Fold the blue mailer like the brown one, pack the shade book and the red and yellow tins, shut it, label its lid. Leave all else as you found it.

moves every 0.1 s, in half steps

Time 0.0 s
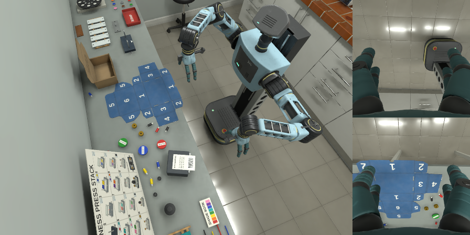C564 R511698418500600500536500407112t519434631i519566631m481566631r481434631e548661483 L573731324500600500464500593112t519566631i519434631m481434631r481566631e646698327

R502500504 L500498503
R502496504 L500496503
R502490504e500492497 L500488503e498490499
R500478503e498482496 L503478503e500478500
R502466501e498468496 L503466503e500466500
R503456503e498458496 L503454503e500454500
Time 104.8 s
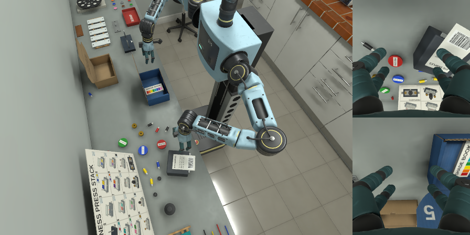C564 R450725469487599496533500405059t518463631i519538631m481537631r481463631e491651537 L501724324487599495532500405079t519548631i519452631m481452631r481548631e578654298

hold
L501500503
hold
hold
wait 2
B500506500
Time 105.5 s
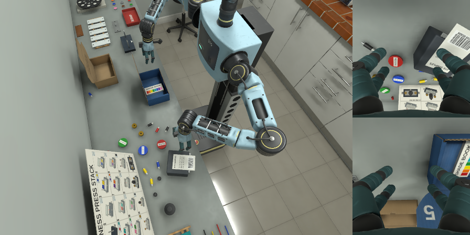C564 R450725469487599496533500405059t518463631i519538631m481537631r481463631e491651537 L501725324487599495532500405079t519548631i519452631m481452631r481548631e577654298

B500516500
B500529500
B500539500
B500549500
B500556500
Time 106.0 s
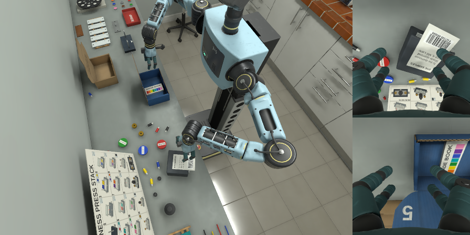C564 R455725454487599496533500405059t518463631i519538631m481537631r481463631e496651522 L506725310487599495532500405079t519548631i519452631m481452631r481548631e583654283

B500561500
B499562500
B499563499
B500561499
B500557500
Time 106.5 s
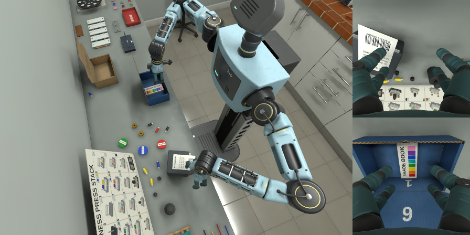C564 R467725423487599496532500405059t518463631i519538631m481537631r481463631e508651491 L518725279487599495532500405079t519548631i519452631m481452631r481548631e594654252

B500550501
B500541500
B500531500
B500520500
hold
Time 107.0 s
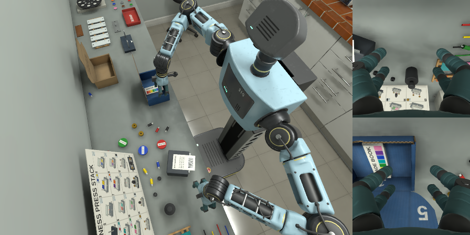C564 R473725404487599496533501405059t518463631i519538631m481537631r481463631e515651472 L524725260487599496532500405079t519548631i519452631m481452631r481548631e600654234

hold
hold
L519498460501490498500t500496500i500504500m500503500r500496500 B500501500
L540500410503482497500t500489500i500515500m500514500r500486500
L556500373506474496500t500495500i500506500m500506500r500494500
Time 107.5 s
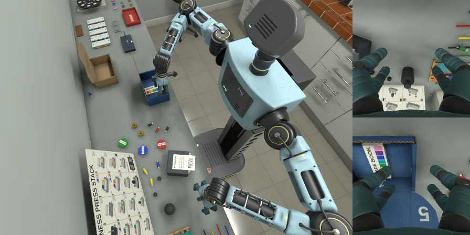C564 R473725405487599495533500405059t518463631i519538631m481537631r481463631e515651472 L526724255488599495536500407071t519544631i519456631m481455631r481544631e604651234

L562500363506472494500t500502501i500498500m500499500r500502500
L561500365505470493500
L560498368505470493500t500504500
L560500368502472494500
L560502366502472494500
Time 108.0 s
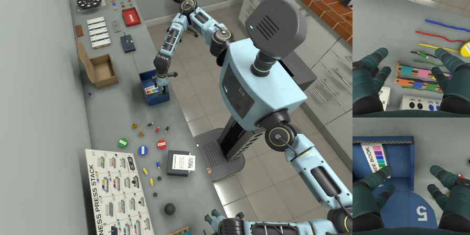C564 R473725404487599496533500405059t518463631i519538631m481537631r481463631e515651472 L538725227493600498554502416075t519546631i519455631m481455631r481545631e613641237

L561504365503472492500
L562504363503470492500
L562504363503470492500
L560510366500472494500
L549532392500478494500
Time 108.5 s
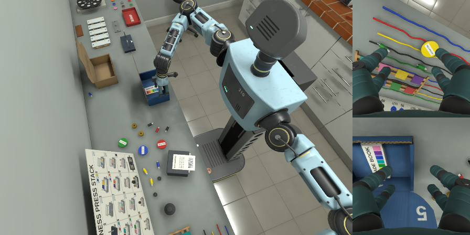C564 R473725404487599496533500405059t518463631i519538631m481537631r481463631e515651472 L551726198498600500570502429075t519546631i519455631m481455631r481546631e612642236

L535558425499484496500
L517576464
L505578491
L501556504
hold
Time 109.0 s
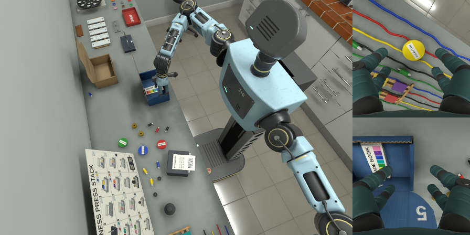C564 R473725404487599496533500405059t518463631i519538631m481537631r481463631e515651472 L555739189500600500575500434075t519546631i519455631m481455631r481546631e606650234

hold
L501502504
hold
hold
hold
hold
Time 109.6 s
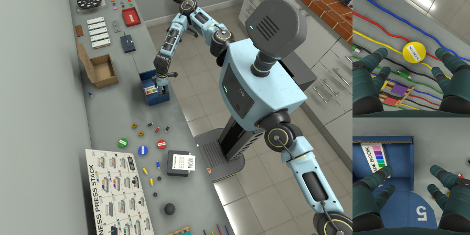C564 R473725404487599496533500405059t518463631i519538631m481537631r481463631e515651472 L555740189500600500575500434075t519546631i519455631m481455631r481546631e606650234

L499498502
hold
L499498502
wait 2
L502512494t500495500i500505500m500504500r500496500
L503528486
L503544486t500495500
L503550491t500495500i500505500m500504500r500496500
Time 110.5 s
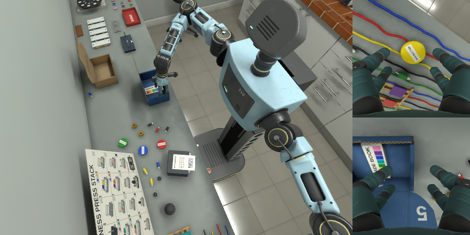C564 R473725404487599496533500405059t518463631i519538631m481537631r481463631e515651472 L555744187500600500575500434067t519541631i519458631m481458631r481543631e604653234

L503552499t500495500i500505500m500504500r500496500
L501550503t500495500i500505500m500504500r500496500
L501536503t500495500i500505500m500504500r500496500
Lt500495500i500505500m500505500r500495500
Lt500495500i500505500r500495500
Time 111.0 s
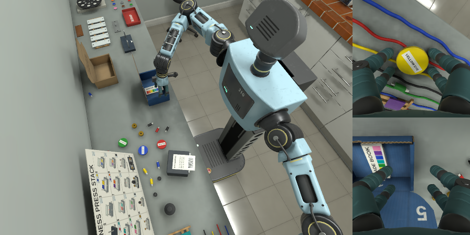C564 R473725404487599496533500405059t518463631i519538631m481537631r481463631e515651472 L555753187500600500575500434053t519534631i519465631m481463631r481537631e601658234

Lt500495500i500505500m500505500r500495500
Lt500495500i500505500m500505500r500495500
Lt500495500i500505500m500505500r500495500
Lt500495500i500505500m500505500r500495500
Lt500495500i500506500m500506500r500494500
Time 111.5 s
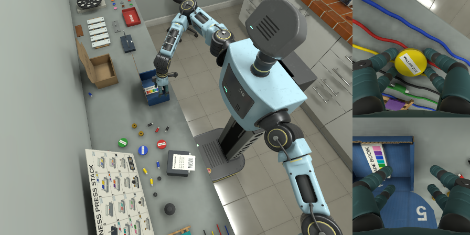C564 R473725404487599496533500405059t518463631i519538631m481537631r481463631e515651472 L555753187500600500575500434039t519527631i519471631m481469632r481530631e601658234

Lt500501500i500506500m500501500r500494500
Lt500497499i500505499m500506499r500495499
L501498503t500491497i500514496m500515496r500486496
Lt500485495i500520493m500522493r500479493
Lt500489497i500516495m500518495r500483495
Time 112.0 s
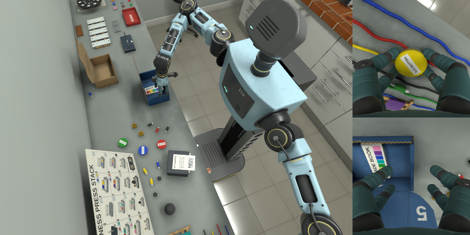C564 R473725404487599496533500405059t518463631i519538631m481537631r481463631e515651472 L555753187500600500575500434033t519524630i519475631m481471631r481528631e601658234

Lr500483495
Lt499492498
Lm500518495r500482495
L501484503
L501462503t499490498i500516495m500519495r500481495
L503430499m500520494r500480494
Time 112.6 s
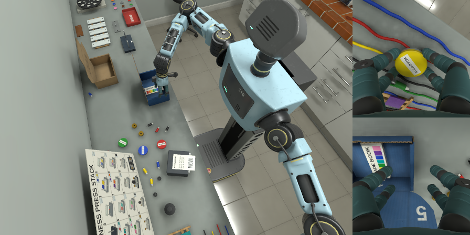C564 R473725404487599496533500405059t518463631i519538631m481537631r481463631e515651472 L555751187500600500575500434032t519524630i519475631m481471631r481528631e602657234

L505402493i500517495
L501382503t500489497i500518494m500521493r500479493
L490376528500506500500t500487496i500520493m500524492r500476492
L475396565499512502500i500521493
L456432605499520504500e540460514
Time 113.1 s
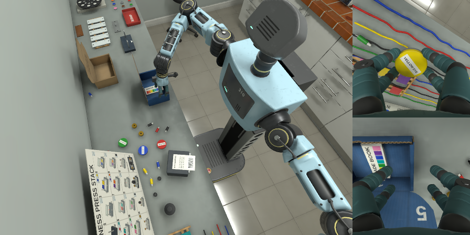C564 R473725404487599496533500405059t518463631i519538631m481537631r481463631e515651472 L553730190499600499573500432032t519523630i519475631m481472631r481528631e609645235

L447468632498524506500e529474513
L443486643499528508500
L442492645499528508500
L442492645499528508500
L442494645498528506500
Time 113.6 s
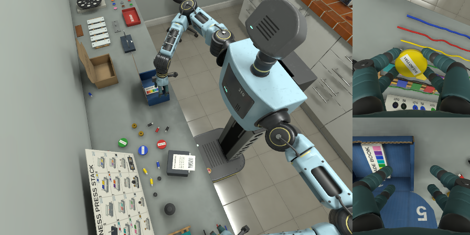C564 R473725404487599496533500405059t518463631i519538631m481537631r481463631e515651472 L541725220494600497558501419032t519523630i519475631m481472631r481528631e613641237

L442496645498530506500
L443498643497530508500
L443498643497530508500
L443498641497528508500
L443498641497528508500
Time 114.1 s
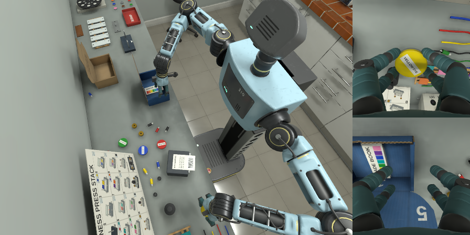C564 R473725404487599496533500405059t518463631i519538631m481537631r481463631e515651472 L529725249490599495540500409032t519523630i519475631m481472631r481528631e607647235

L452498617498524506500
L469498574
hold
L499498510499502502500
hold
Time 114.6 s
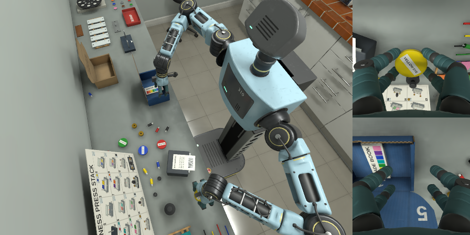C564 R473725404487599496533500405059t518463631i519538631m481537631r481463631e515651472 L523725261487599495532500405032t519523630i519475631m481472631r481528631e599656233

hold
hold
hold
hold
L503500499
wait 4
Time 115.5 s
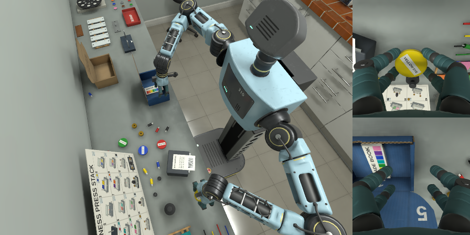C564 R473725404487599496533500405059t518463631i519538631m481537631r481463631e515651472 L523725261487599495532500405032t519523630i519475631m481472631r481528631e599656233

L502500501t499488497i501521493m501524493r501476492 B499495500
Li501521493m501524493r501476492 B498487500
Li501521493m501524493r501476492 B496478500
Li501521493m501524493r501476492 B494470500
Li501521493m501524493r501476492 B493461500
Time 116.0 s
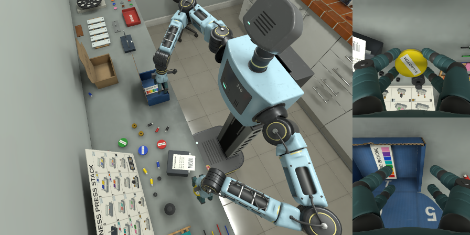C564 R472725411487599496533500405059t518463631i519538631m481537631r481463631e514651480 L522725268487599495532500405032t519523630i519475631m481472631r481528631e598656241

Li501521493m501524493r501476492 B492453500
Li501521493m501524493r501476492 B491447500
Li501521493m501524493r501476492 B489442500
Li501521493m502524493r501476492 B488438500
Li502521493m502524493r502476492 B488435499
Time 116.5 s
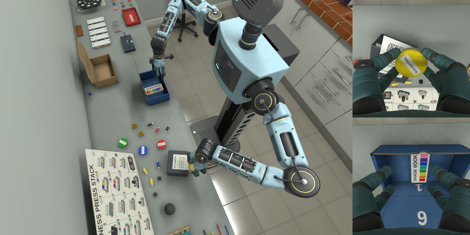C564 R467725440487599496533500405059t518463631i519538631m481537631r481463631e509651509 L517725297487599495532500405032t519523630i519475631m481472631r481528631e593656270

Li502521493m502524493r502476492 B488433499
Li502521493m502524493r502476492 B488432500
Li502521493m502524493r502476492 B488433500
Li502521493m502524493r502476492 B488435500
Li502521493m502524493r502476492 B489439500
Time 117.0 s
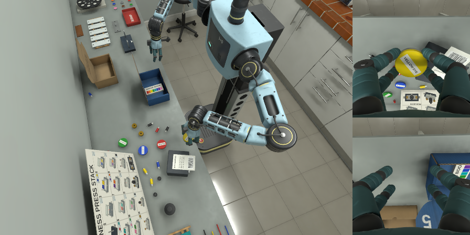C564 R461725476487599496532500405059t518463631i519538631m481537631r481463631e503651544 L511725333487599495532499405032t519523630i519475631m481472631r481528631e587656305

Li502521493m502524493r502476492 B490443500
Li502521493m502524493r502476492 B491448500
Li502521493m502524493r502476492 B492455500
Li502521493m502524493r502476492 B493463500
Li502521493m502524492r502476492 B494471500
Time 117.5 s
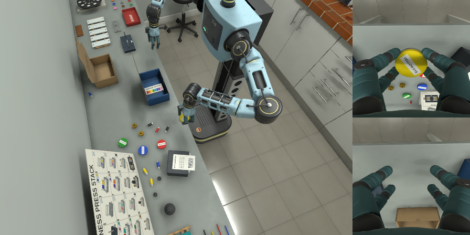C564 R457725501487599495532500405059t518463631i519538631m481537631r481463631e499651570 L507725358487599495532499405032t519523630i519475631m481472631r481528631e583656331

Li502521493m502524492r502476492 B496479500
Li502521493m502524492r502476492 B498488500
Li502521493m502524493r502476492
Li502521493m502524493r502476492
Li502521493m502524492r502476492
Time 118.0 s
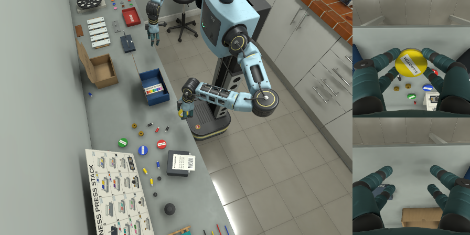C564 R456725508487599496532500405059t518463631i519538631m481537631r481463631e498651576 L506725365487599495532499405032t519523630i519475631m481472631r481528631e582656337

Li502521493m502524492r502476492
Li502521493m502524492r502476492
Li502521493m502524492r502476492
Li502521493m502524492r502476492
Li502521493m502524492r502476492
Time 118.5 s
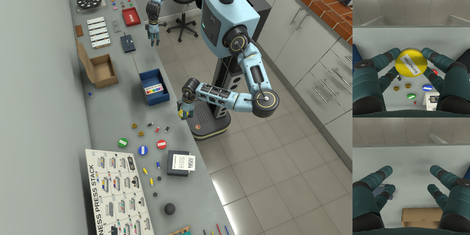C564 R456725508487599496532500405059t518463631i519538631m481537631r481463631e498651576 L506725365487599495532500405032t519523630i519475631m481472631r481528631e582656337

Li502521493m502524492r502476492
Li502521493m502524492r502476492
Li502521493m502524492r502476492
Li502521493m502524492r502476492
Li502521493m502524492r502476492
L487500519i502521493m502524492r502476492
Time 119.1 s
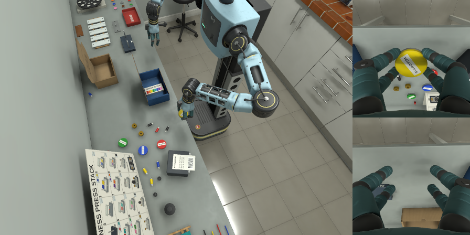C564 R456725508487599496532500405059t518463631i519538631m481537631r481463631e498651576 L506725365487599495532500405032t519523630i519476631m481472631r481528631e582656337

L455504556501500498500i502521493m502524492r502476492
L423506592i502521493m502524492r502476492
L402506616501500498500i502521493m502524492r502476492
L394506626501500498500i502521493m502524492r502476491
L395506628501500498500i502521493m502524492r502476491
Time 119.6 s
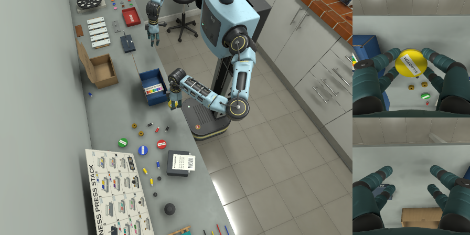C564 R456725508487599496532500405059t518463631i519538631m481537631r481463631e498651576 L489726384489599496532500405032t519523630i519476631m481472631r481528631e561672340

L397506629501500498500i503521493m503524492r502476492
L400506628501500498500i503521493m503524492r503476492e357542587
L398506627503502499500i503521493m503524492r503476492
L398506627503502499500i503521493m503524492r503476492
L396508626t498488497i503521493m503524492r503476492
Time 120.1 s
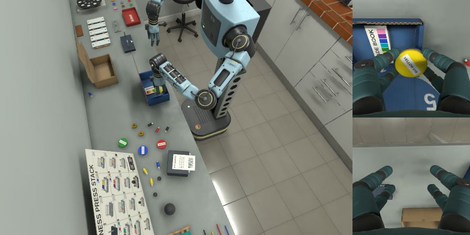C564 R456725508487599496532500405059t518463631i519538631m481537631r481463631e498651576 L468728410492600497532499405032t519523630i519476631m481472631r481528631e532682359

L396508626503500499500i503521493m503524492r503476492
L413506607i503521493m503524492r503476492
L446502570i503520493m503524492r503476492
L476500532i503520493m503524492r503476492
Li503520493m503524492r503476492
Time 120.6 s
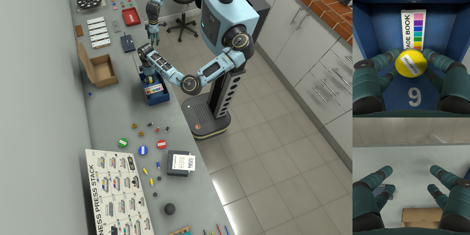C564 R456725508487599496532500405059t518463631i519538631m481537631r481463631e498651576 L454729427493600497532499405032t518524630i519476631m481472631r481528631e516681378

Li503520493m503524492r503476492
Li503520493m503524492r503476492
Li503520493m503524492r503476492
Li503520493m503524492r503476492
L499510496i503520493m503524492r503476492
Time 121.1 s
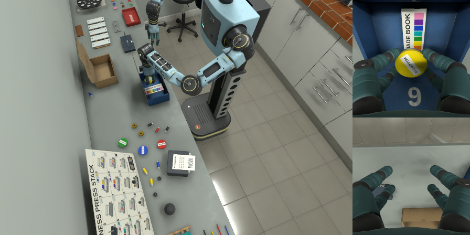C564 R456725508487599496532500405059t518463631i519538631m481537631r481463631e498651576 L454729427493600498532500405032t518524630i519476631m481472631r481528631e516681378

L489530488i503520493m503524492r503476492
L486554485i503520493m503524492r503476492
L491574488i503520493m503524492r503476492
L499580496i503520493m503524492r503476492
L504574499i503520493m503524492r503476492
